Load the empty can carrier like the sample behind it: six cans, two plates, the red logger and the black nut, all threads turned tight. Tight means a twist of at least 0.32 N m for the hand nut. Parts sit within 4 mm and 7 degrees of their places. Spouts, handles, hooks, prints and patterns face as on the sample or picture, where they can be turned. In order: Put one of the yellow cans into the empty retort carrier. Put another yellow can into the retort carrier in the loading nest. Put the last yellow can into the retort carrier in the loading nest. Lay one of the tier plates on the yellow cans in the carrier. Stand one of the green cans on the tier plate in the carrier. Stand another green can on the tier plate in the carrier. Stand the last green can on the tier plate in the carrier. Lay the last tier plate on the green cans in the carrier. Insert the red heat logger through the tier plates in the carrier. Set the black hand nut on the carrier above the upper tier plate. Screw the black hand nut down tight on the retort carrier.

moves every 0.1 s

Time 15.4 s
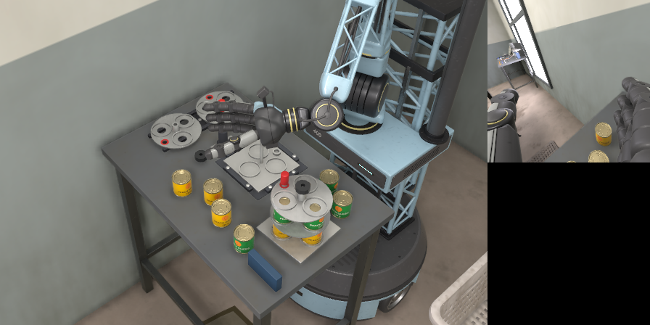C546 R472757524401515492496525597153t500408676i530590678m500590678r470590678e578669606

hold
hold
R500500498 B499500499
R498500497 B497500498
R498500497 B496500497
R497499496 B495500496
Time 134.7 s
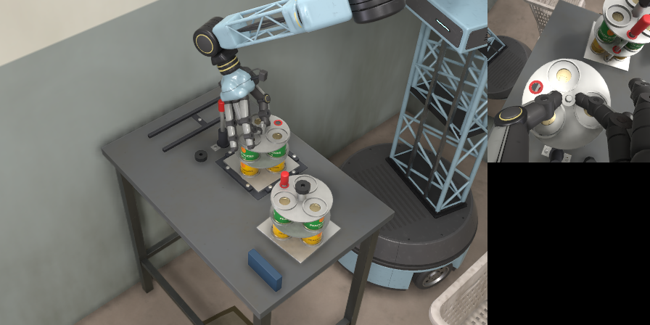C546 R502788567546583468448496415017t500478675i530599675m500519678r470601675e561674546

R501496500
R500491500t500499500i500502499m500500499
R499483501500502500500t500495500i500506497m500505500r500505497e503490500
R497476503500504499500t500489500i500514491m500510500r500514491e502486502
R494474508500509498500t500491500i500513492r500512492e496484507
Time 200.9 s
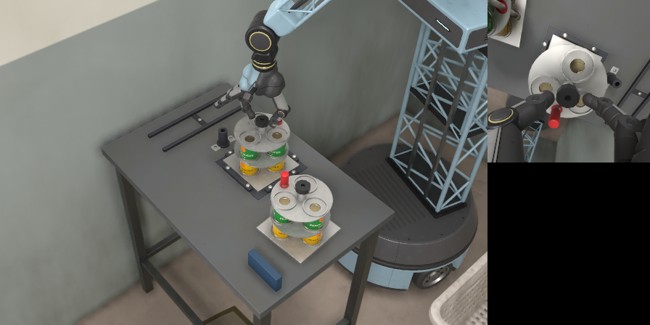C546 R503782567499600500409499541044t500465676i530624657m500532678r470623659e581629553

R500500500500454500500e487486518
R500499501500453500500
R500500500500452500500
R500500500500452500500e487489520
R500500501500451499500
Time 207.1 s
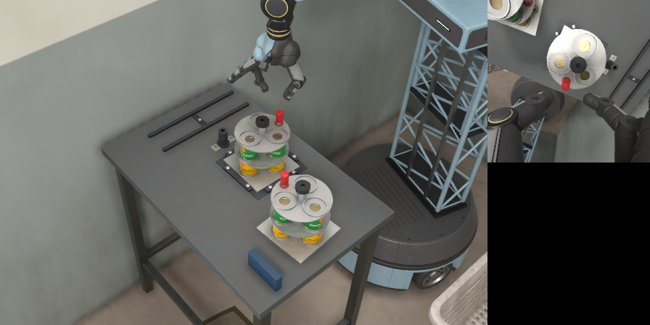C546 R513760573500600500413500550046t500464676i530622660m500533678r470620661e596611560

R515484508500515499500r500505496
R510489506500510499500e513496499
R506494504501506500500r500502498e510499497
R503498501501503500500r500502498e504500498
Re501500500
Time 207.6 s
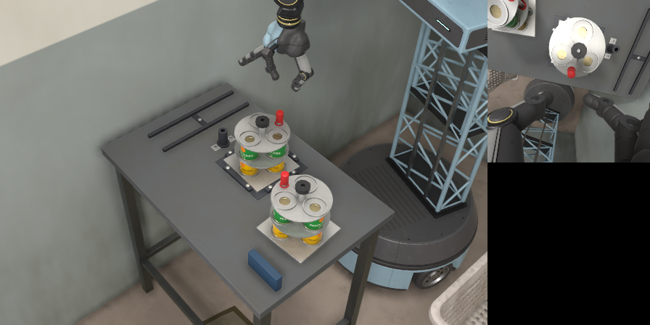C546 R518755576500600501424500564046t500464676i530625657m500533678r470623659e602608560

R499500501
hold
hold
hold
hold
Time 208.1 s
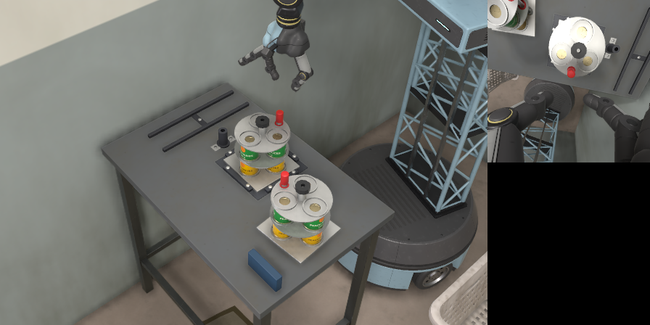C546 R518755576500600501423500564046t500464676i530625657m500533678r470623659e602608561

hold
hold
hold
hold
hold
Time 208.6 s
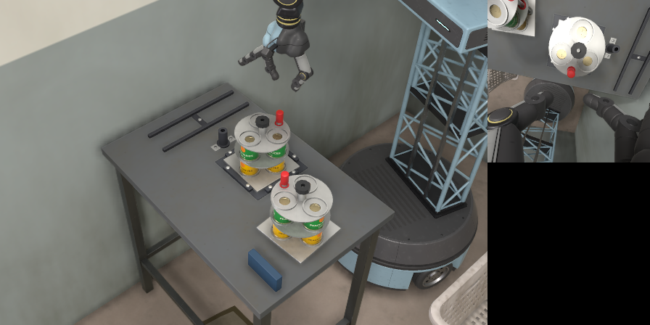C546 R518755576500600501423500564046t500464676i530625657m500533678r470623659e602608561

done
